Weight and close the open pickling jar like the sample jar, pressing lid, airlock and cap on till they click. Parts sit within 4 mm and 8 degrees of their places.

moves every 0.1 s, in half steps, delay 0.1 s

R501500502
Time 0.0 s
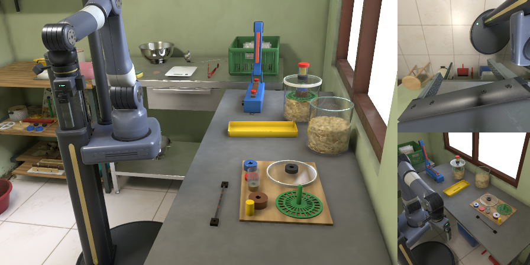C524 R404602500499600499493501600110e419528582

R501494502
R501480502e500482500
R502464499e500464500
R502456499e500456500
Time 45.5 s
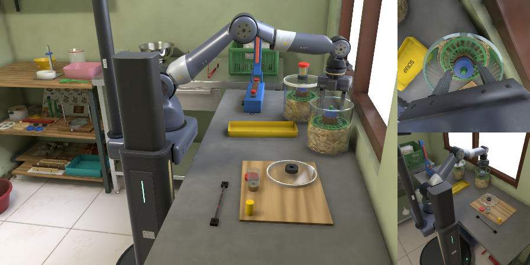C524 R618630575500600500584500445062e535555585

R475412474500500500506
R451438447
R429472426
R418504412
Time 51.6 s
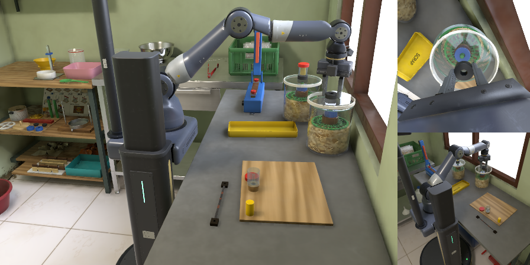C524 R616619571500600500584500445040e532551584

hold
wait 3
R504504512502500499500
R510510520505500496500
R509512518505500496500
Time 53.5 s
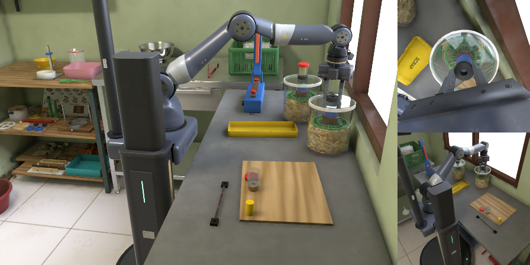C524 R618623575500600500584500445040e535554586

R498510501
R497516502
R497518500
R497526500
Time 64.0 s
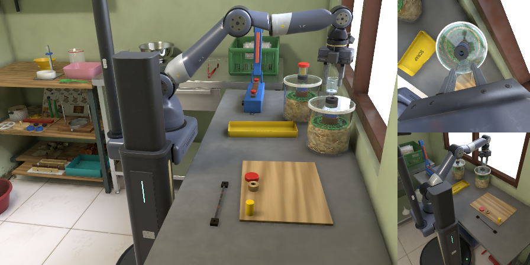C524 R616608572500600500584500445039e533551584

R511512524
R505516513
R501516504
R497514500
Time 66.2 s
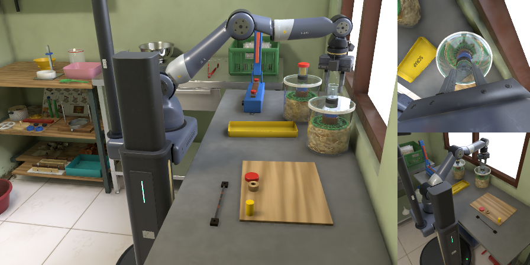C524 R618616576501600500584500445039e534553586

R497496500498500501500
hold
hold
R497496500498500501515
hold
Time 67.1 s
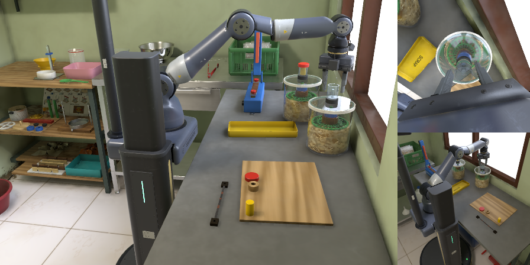C524 R618615575500600500584500445054e534553586

R489450493
R478452479
R460466455500500500496
R437486430
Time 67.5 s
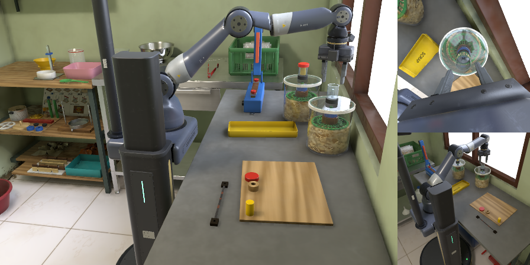C524 R614605570500600500584500445050e530548584

R422506413
R417520407
R416528406
R417532407
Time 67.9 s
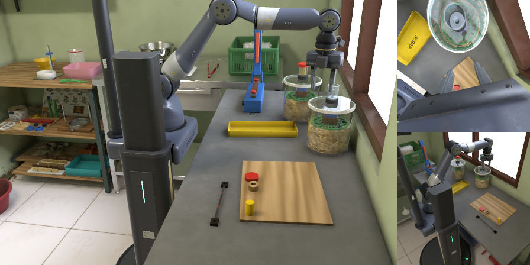C524 R596609550500600500584500446050e517537576

R419534409
R419538409
R419540409
R420542410500500500500
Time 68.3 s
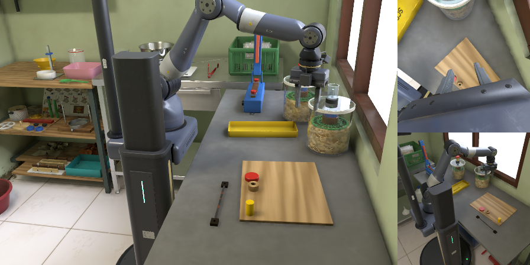C524 R579617530500600500584500446050e508532568

R421544409
R423546411
R421548412
R422548413
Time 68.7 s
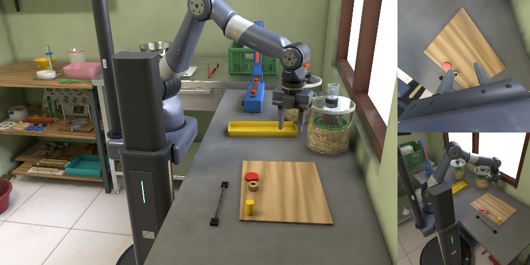C524 R561628509500600500584500446050e502533559

R423548411
R424552412
R424554412
R425556414
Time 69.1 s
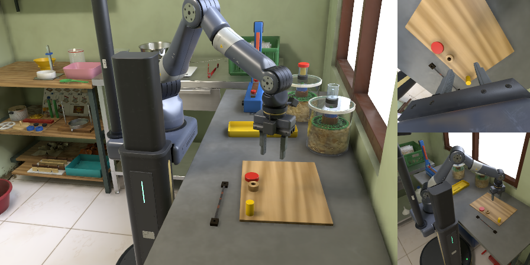C524 R544639489500600500584500446050e498538547

R430556420
R439554431
R451546447
R469532466
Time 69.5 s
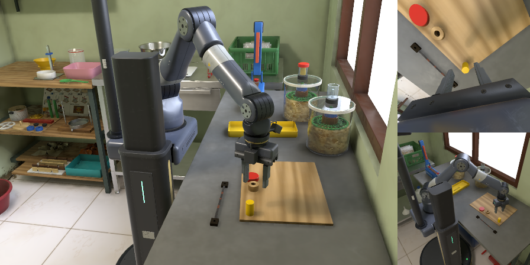C524 R531651474500600500584500446050e495546535

R485518484
R495506497
R498500501
hold
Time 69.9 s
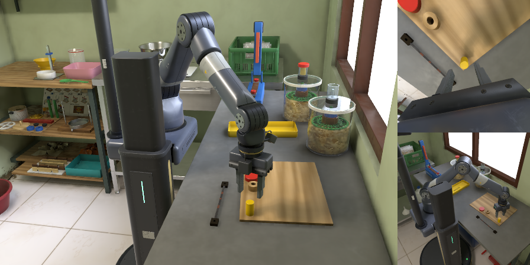C524 R529654471500600500584500446050e495547533

hold
hold
hold
R501498504
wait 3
R500518500500500500487
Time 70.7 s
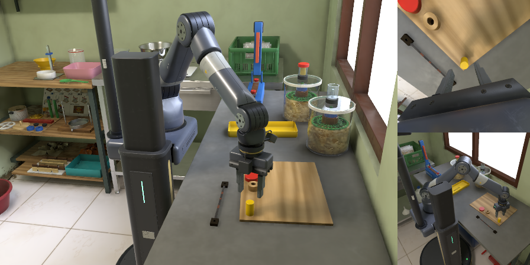C524 R529654472500600500584500446050e495547533

R500538500
R500540500
R501528502499502498480
R500512503
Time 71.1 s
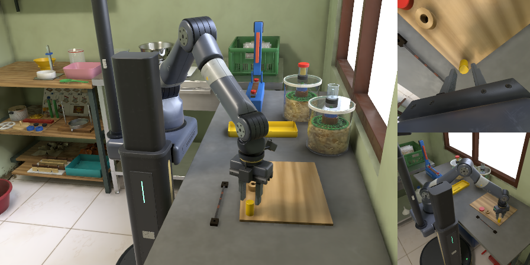C524 R529662471500600500584500445028e496551531

R498500501500500500500
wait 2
R500498503500500500494
hold
R500494503
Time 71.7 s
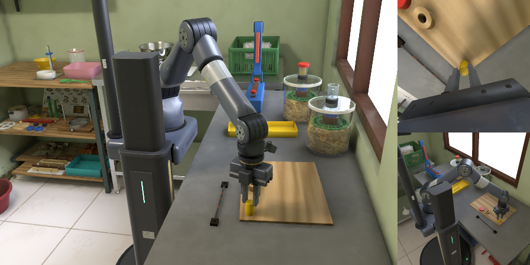C524 R529662471500600500584500445023e496551530

R502476506
R510456513
R531436537
R550428560
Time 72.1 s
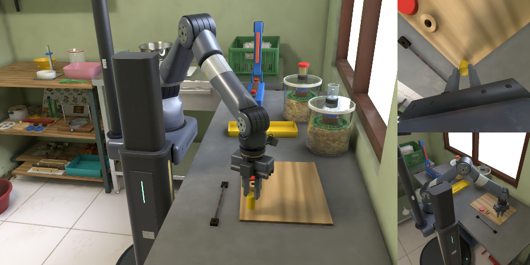C524 R532653475500600500584500445023e496546535

R562426576
R569428585
R572432589
R575434589
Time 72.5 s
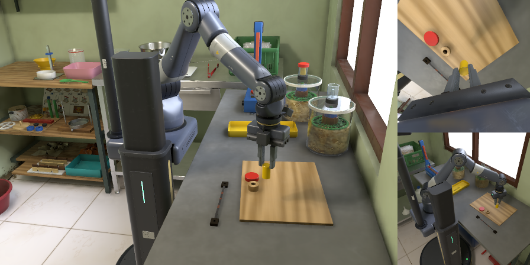C524 R547637492500600500584500445023e499537549

R575438589
R576440591
R577440592
R577442592
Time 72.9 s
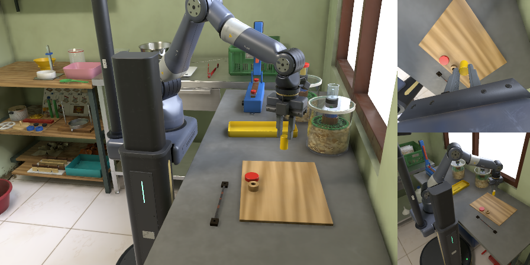C524 R564624512500600500584500445023e503532561

R577444592
R577448592
R580448592
R579450591
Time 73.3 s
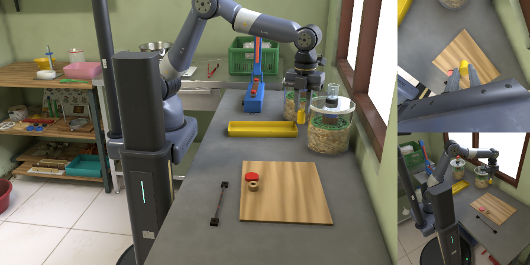C524 R579614530500600500584500445023e507532568

R578452594
R578454594
R579456595
R578462594500500500500
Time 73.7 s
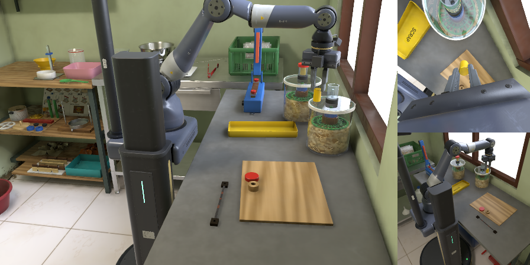C524 R600602553500600500583500445023e518538577

R573470587
R563478575
R547488554
R528496536
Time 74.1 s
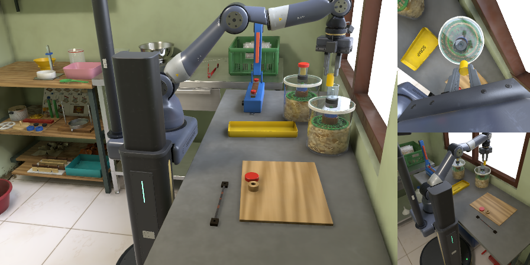C524 R613597568500600500583500445023e529547582

R511498517
R501498504
hold
hold
hold
